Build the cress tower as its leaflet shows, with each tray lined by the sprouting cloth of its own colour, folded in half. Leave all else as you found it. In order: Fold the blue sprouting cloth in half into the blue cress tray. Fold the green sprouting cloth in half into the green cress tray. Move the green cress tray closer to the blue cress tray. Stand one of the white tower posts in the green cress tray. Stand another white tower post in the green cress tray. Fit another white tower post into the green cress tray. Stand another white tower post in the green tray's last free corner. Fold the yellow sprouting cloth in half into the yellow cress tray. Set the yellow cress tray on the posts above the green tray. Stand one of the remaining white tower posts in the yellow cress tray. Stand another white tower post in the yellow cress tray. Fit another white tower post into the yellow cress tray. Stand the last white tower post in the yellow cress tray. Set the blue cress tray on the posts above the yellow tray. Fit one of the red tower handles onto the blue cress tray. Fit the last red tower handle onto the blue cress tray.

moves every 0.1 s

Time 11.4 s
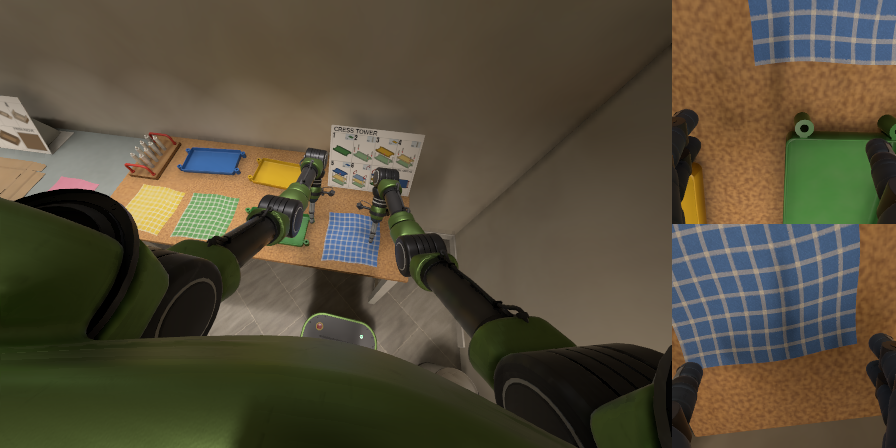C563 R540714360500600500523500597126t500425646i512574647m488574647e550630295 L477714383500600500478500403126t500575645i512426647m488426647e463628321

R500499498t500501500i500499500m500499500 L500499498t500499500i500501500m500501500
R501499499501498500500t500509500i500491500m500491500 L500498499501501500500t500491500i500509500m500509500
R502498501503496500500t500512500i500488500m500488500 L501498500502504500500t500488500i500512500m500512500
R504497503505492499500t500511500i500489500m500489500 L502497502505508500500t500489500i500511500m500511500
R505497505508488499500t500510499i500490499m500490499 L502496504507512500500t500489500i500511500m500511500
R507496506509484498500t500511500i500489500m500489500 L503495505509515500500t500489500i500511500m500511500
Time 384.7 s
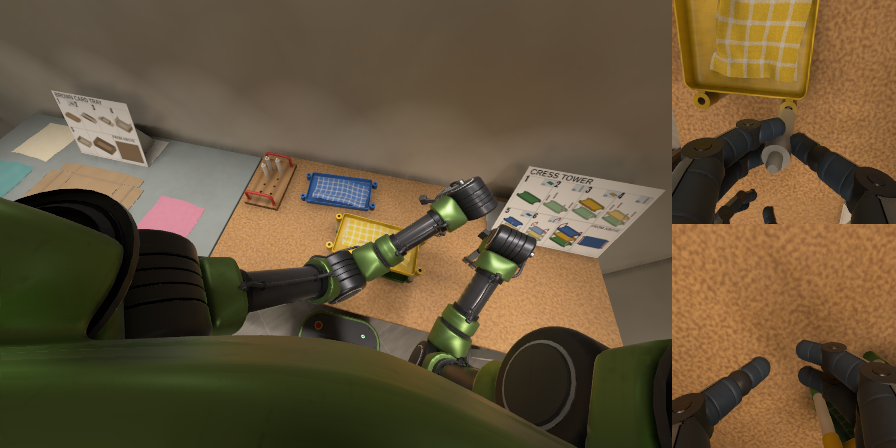C563 R612677311500600500427500432020t500480645i512518646m488518647e556655232 L577660330497600492529508595006t500512644i512492646m488485645e501635281

hold
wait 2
L499501500
L499503500499500500500
L499505500
L499506501498500501500
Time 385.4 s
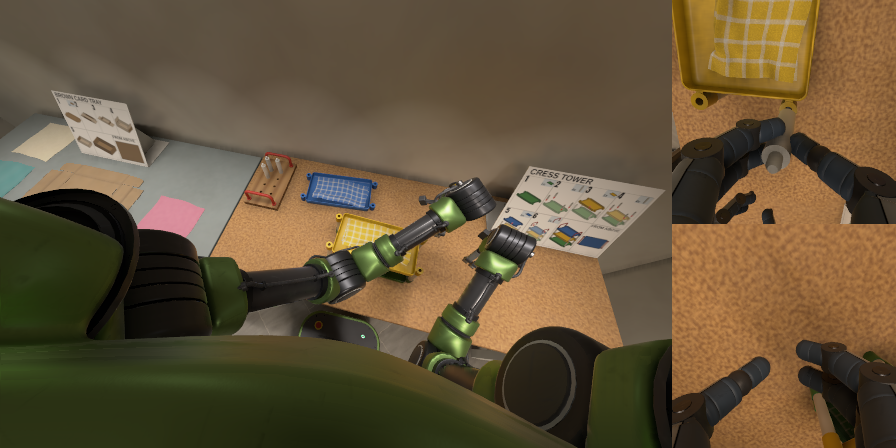C563 R612677311500600500427500432020t500480645i512518646m488518647e556655232 L577661331497600492529509595006t500512644i512492646m488485645e501635282

L500506501498500501500
L500506501498500501500t500475487m500530483
hold
L499503500
L498502499
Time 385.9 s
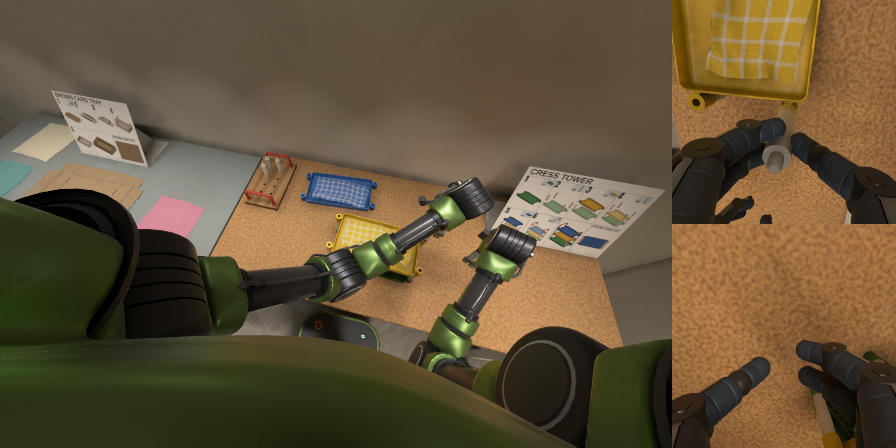C563 R612677311500600500427500432020t500480645i512518646m488518647e556655232 L577664331496599489529511595006t500512644i512493646m488485645e501634282

L498503499
L498503499
L499503499
L499503499
L499504499
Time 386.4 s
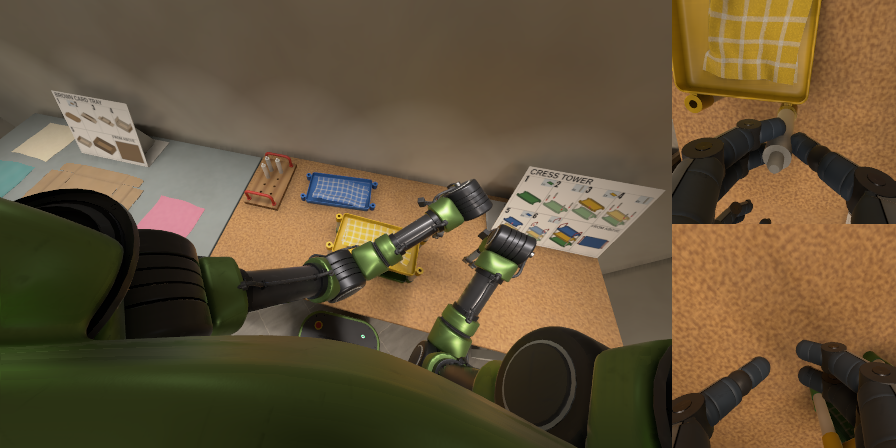C563 R612677311500600500427500432020t500480645i512518646m488518647e556655232 L577665331496599489529511595006t500512644i512493646m488485645e501634282

L499504499
L499504499
L498504499
L498504499
L498503499
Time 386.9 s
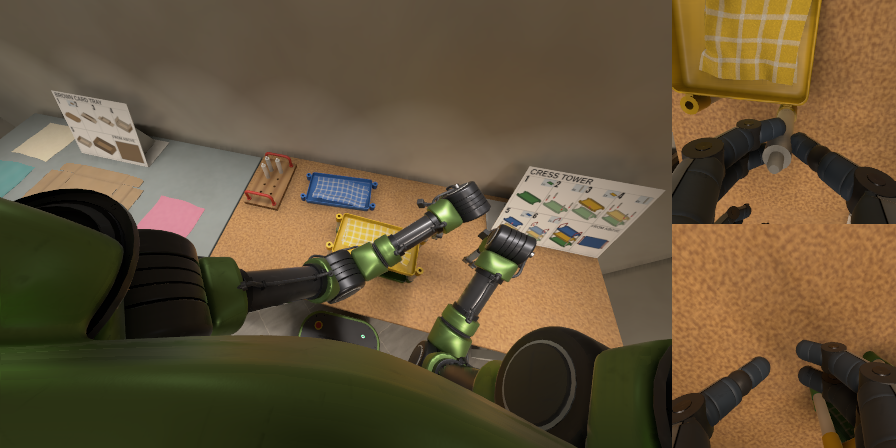C563 R612677311500600500427500432020t500480645i512518646m488518647e556655232 L577667331496599490529511595006t500512644i512493646m488485645e500635282

L498504499
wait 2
L498502500
L498500499
hold
L499500499
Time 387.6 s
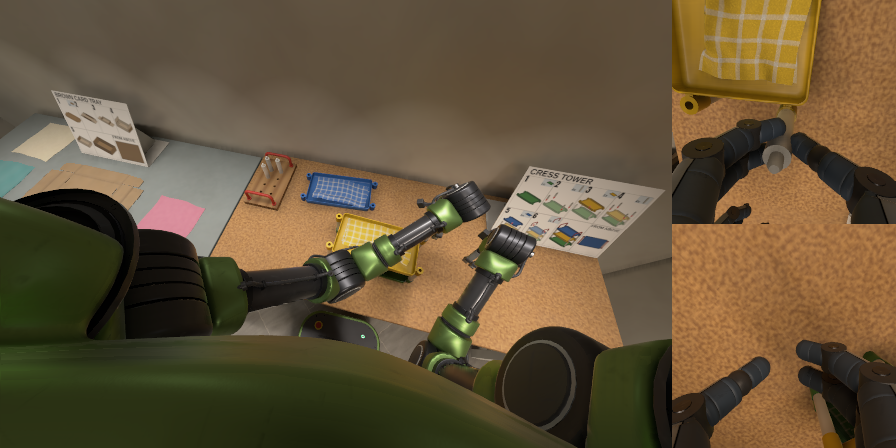C563 R612677311500600500427500432020t500480645i512518646m488518647e557655233 L577667331497599490529511595006t500512644i512493646m488485645e501635282

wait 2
L498500499t500480490i500514493m500523488
Lt500493497i500505498m500508497
Lt500501500i500499500m500499500
Lt500502500i500498500m500498500
Lt500503500i500497500m500497500
Lt500504500i500496500m500497500
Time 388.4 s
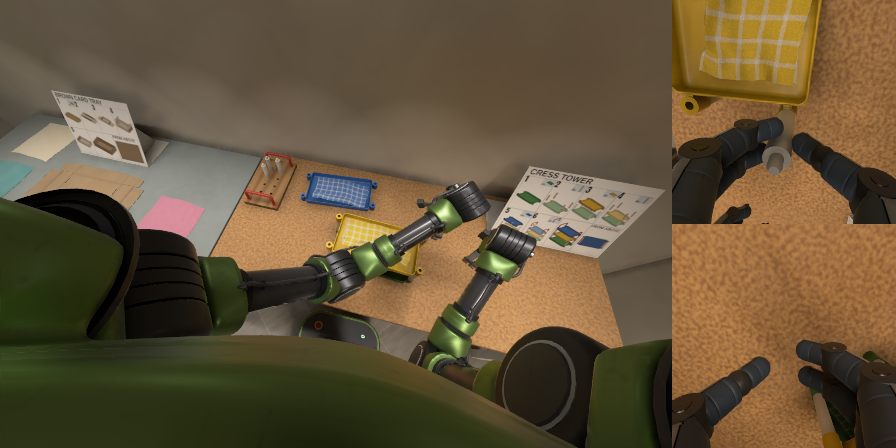C563 R612677311500600500427500432020t500480645i512518646m488518647e556655232 L577667331496599490529511595012t500515644i512491646m488482646e501635282

Lt500513500i500482500m500488500
Lt500511501i500483501
Li500487501m500493501
Lm500500501
Li500499500
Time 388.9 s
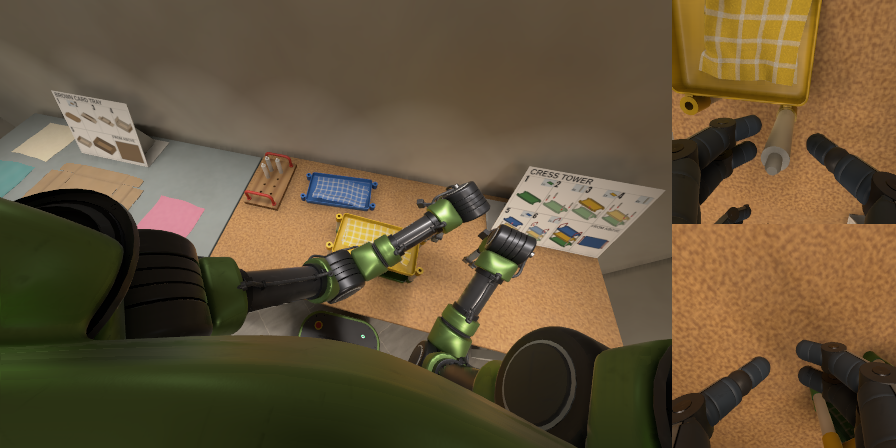C563 R612677311500600500427500432020t500480645i512518646m488518647e556655232 L577667331496599489529511595037t500527645i512474647m488472646e500635282

Lt500501500
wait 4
L499498499
L499494499
L499489499
L499485499
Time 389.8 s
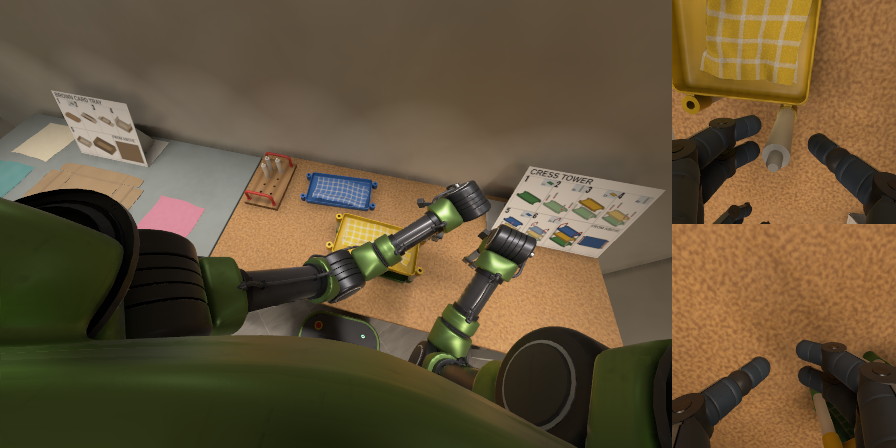C563 R612677311500600500427500432020t500480645i512518646m488518647e556655232 L577666331496599489529511595037t500528645i512474647m488474647e501635282

L499483499
L499487499
hold
hold
hold
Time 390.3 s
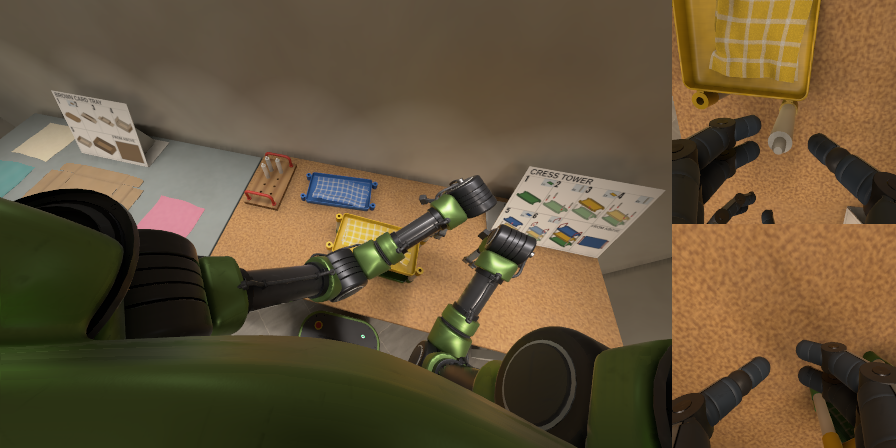C563 R612677311500600500427500432020t500480645i512518646m488518647e556655232 L577661331496599490529511595037t500528645i512474647m488474647e502634282

hold
L498496500
L498493500
L498488500
L498485499
L498484499
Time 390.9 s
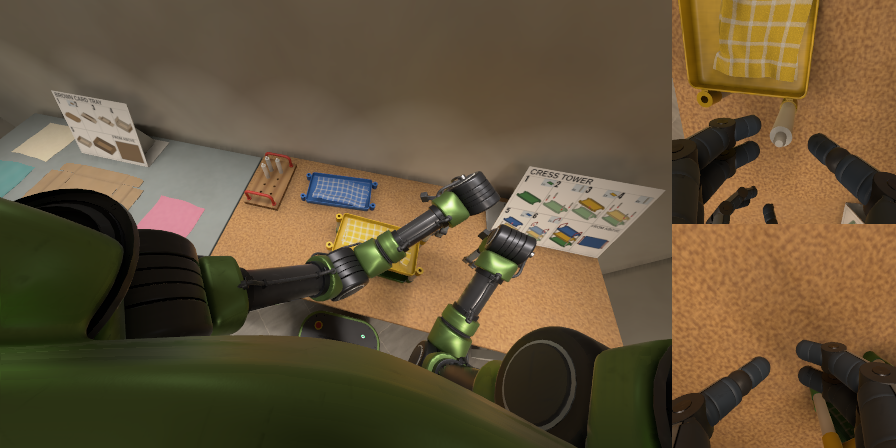C563 R612677311500600500427500432020t500480645i512518646m488518647e556655232 L577658331496599490529511595037t500528645i512474647m488474647e502633283

L496485500500499500500
L493488502500497500500
L489491505500495500500
L482494509500494500500
L476496513501493500500
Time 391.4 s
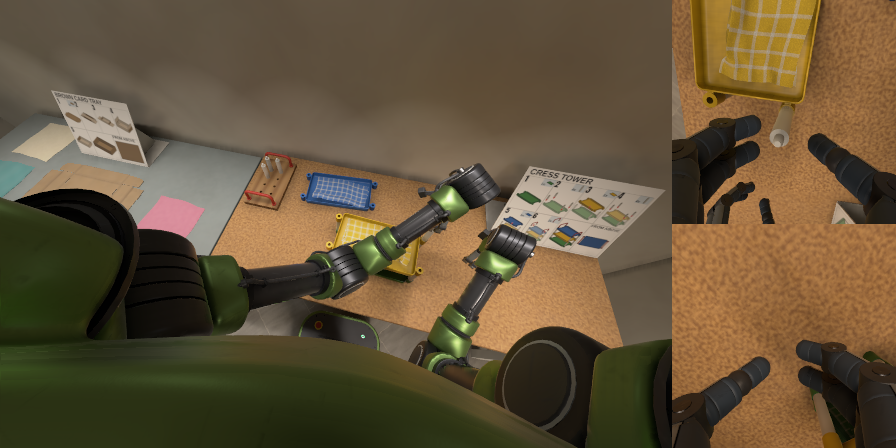C563 R612677311500600500427500432020t500480645i512518646m488518647e556655232 L574654333497599489525511596037t500528645i512474647m488474647e502633284

L468497516501493500500
L463497520501492500500
L457497523501493500500
L453497526500493500500
L448498528500493500500
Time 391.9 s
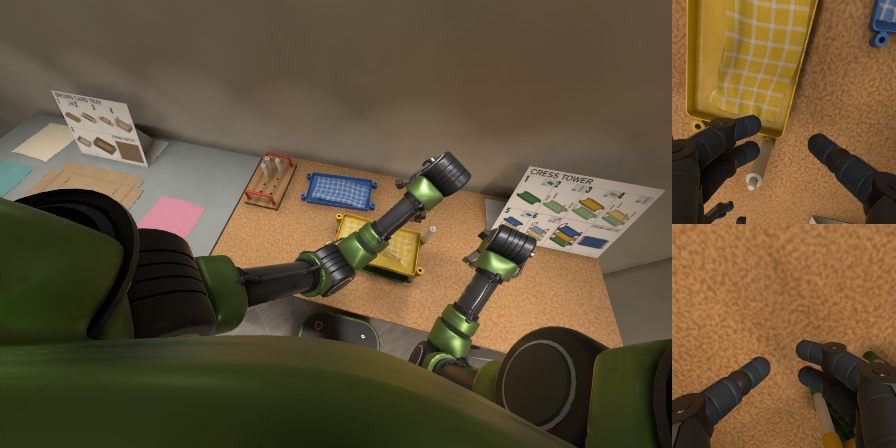C563 R612677311500600500427500432020t500480645i512518646m488518647e556655232 L558653342498600490514510599037t500528645i512474647m488474647e495637286

L445498530500492500500
L441498531501492500500
L439498533501493500500
L438498534501493500500
L437498535501493501500
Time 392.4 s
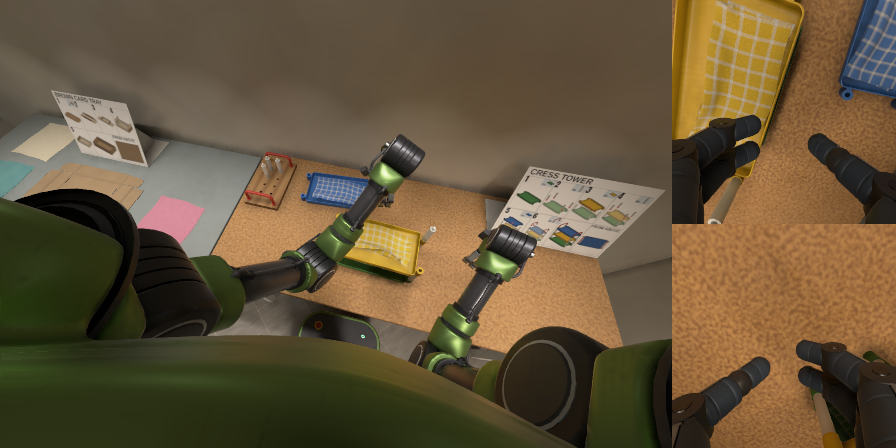C563 R612677311500600500427500432020t500480645i512518646m488518647e557655232 L534653355500600491504509599037t500528645i512474647m488474647e484641290

L437498535501493501500
L437498534501493501500
L438499534501492500500
L439499533501492500500
L442499532501492500500
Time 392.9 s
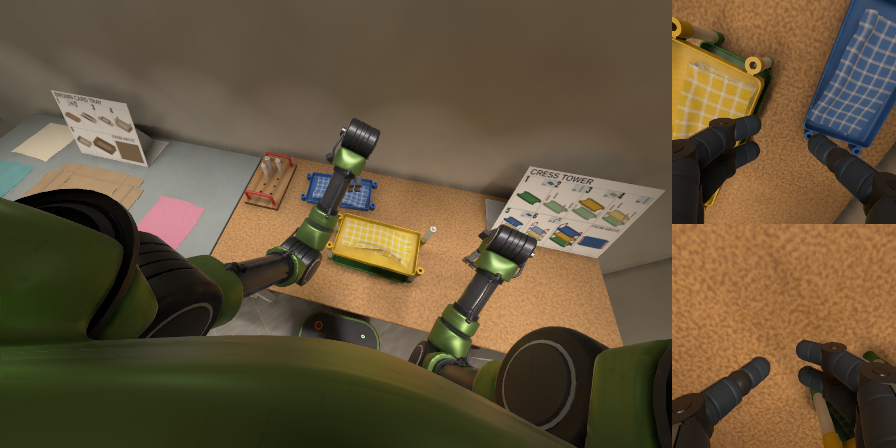C563 R614677312500600500427500432020t500480645i512518646m488518647e558655233 L514652368501600491495509599037t500528645i512474647m488474647e476643295

L444499530501493500500
L447500528501493500500
L448501528501493500500
L449503528501493501500
L448505529500493501500
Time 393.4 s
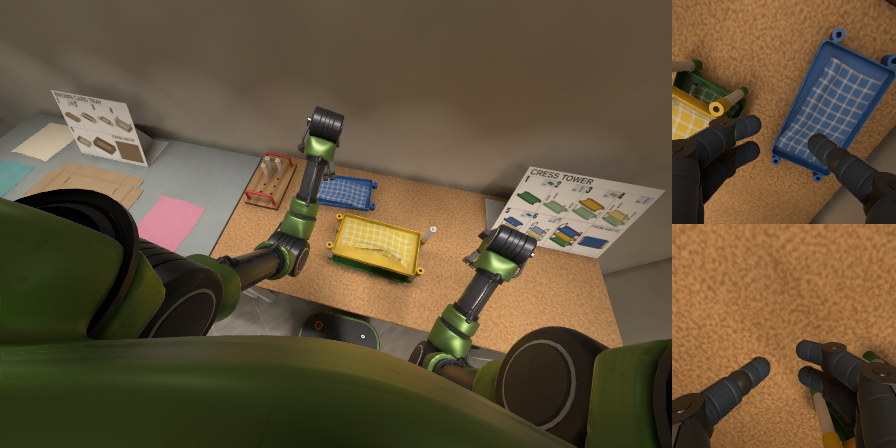C563 R614677312500600500427500432020t500480645i512518646m488518647e558655233 L491653382501600492484508598037t500528645i512474647m488474647e468643300

L446507530500493501500
L443509531500493500500
L442512531500493500500
L441514532501493500500
L442516532501493500500
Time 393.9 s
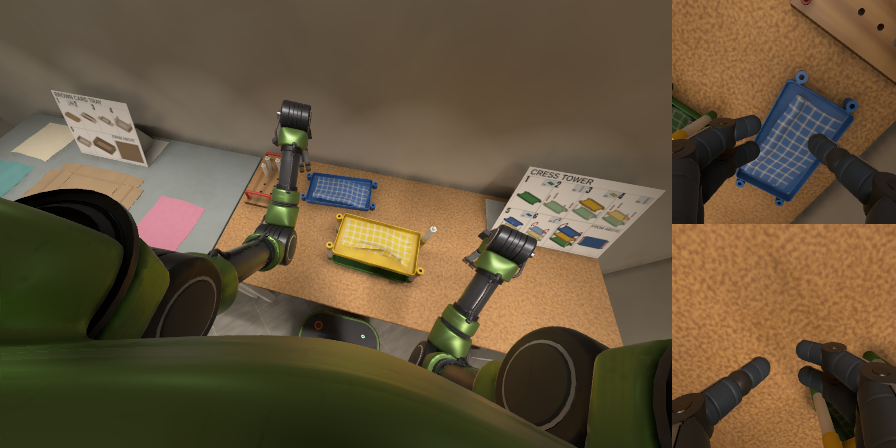C563 R615677311500600500427500432020t500480645i512518646m488518647e558655233 L470657393502600492475508596037t500528645i512474647m488474647e460641306

L442517532501493500500
L443519531501493500500
L444519531501493500500
L446520529501493500500
L448521528500493501500
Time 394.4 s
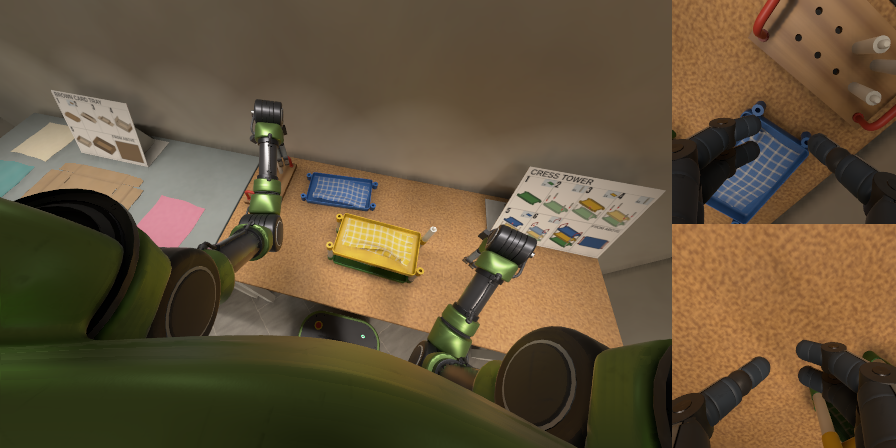C563 R615677311500600500427500432020t500480645i512518646m488518647e558655233 L447665406503600492466508594037t500528645i512474647m488474647e451637312

L450522527500493501500
L453522525501493501500
L457523523501493500500
L461523521501493500500
L467522518501493500500
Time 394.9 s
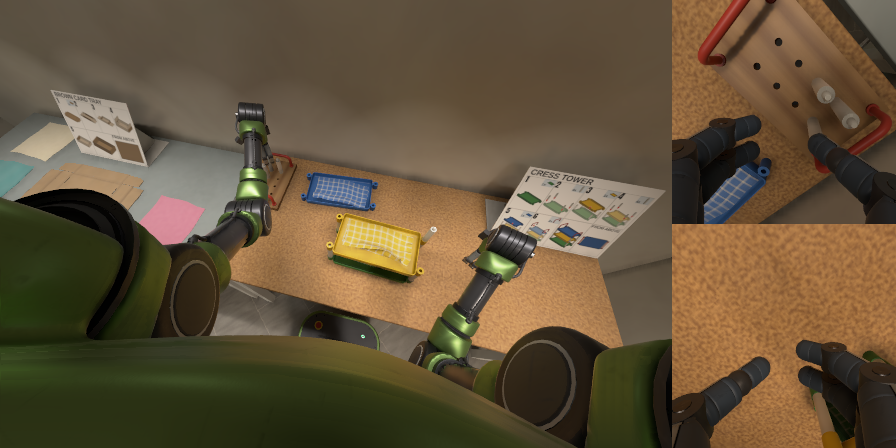C563 R615677311500600500427500432020t500480645i512518646m488518647e558655233 L427675417504600492456509589037t500528645i512474647m488474647e444630320

L472521515501493501500
L477520511501493501500
L483518509501493500500
L490513504
L495507502
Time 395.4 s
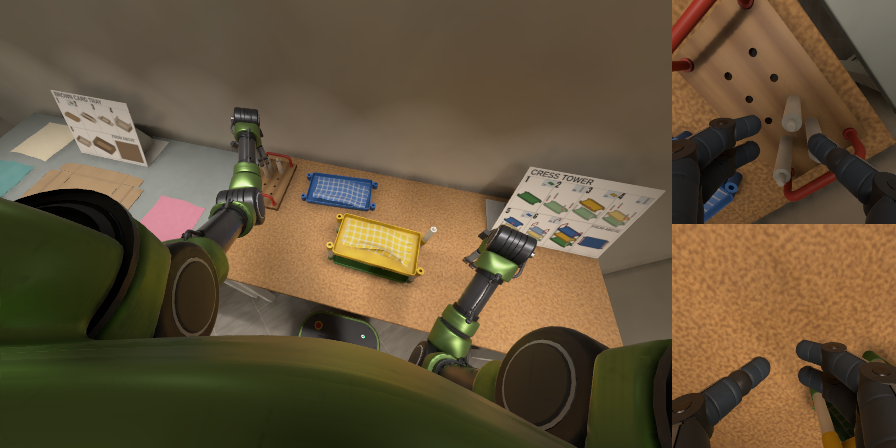C563 R615677311500600500427500432020t500480645i512518646m488518647e559655233 L419683421504600493448508585037t500528645i512474647m488474647e440625324

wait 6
L501498498
hold
hold
L501499499
hold
hold
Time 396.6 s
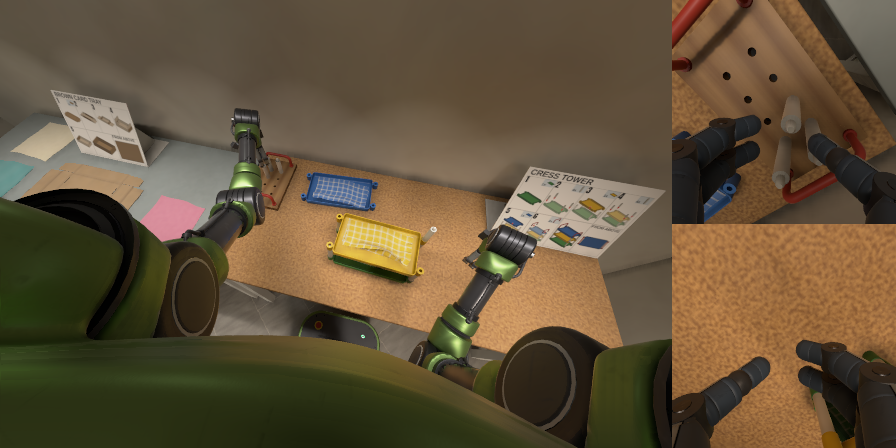C563 R615677311500600500427500432020t500480645i512518646m488518647e559655233 L419683422504600493448508585037t500528645i512474647m488474647e440625324

L499505500
L497512501
L496517501
L496519500
L498518500
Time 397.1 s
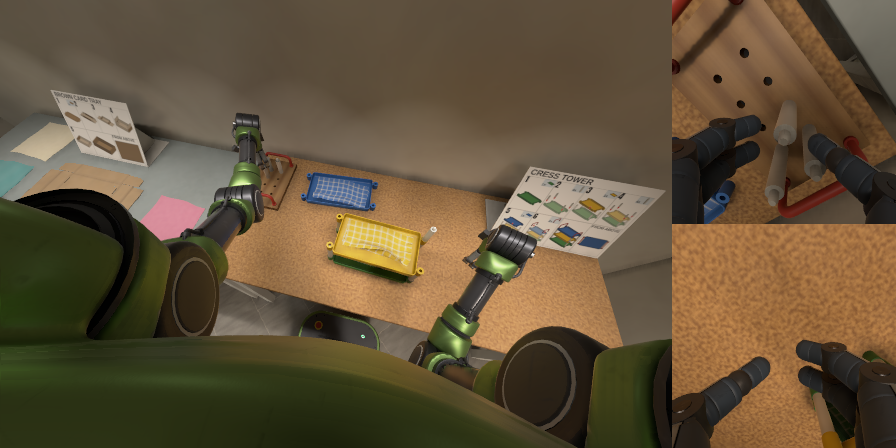C563 R615677311500600500427500432020t500480645i512518646m488518647e559655233 L418688422504600493448508585037t500528645i512474647m488474647e439624326

L499516499
L500514499
L500511498
L500508499
L500506498
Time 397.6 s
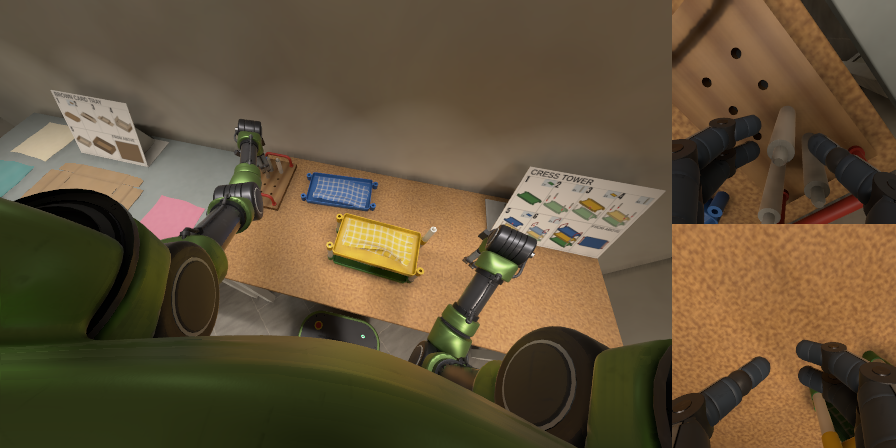C563 R615677311500600500427500432020t500480645i512518646m488518647e559655233 L418694422504600493448508585037t500528645i512474647m488474647e439622327

hold
hold
hold
L501499499
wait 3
Lt500495500i500505500m500505500
hold
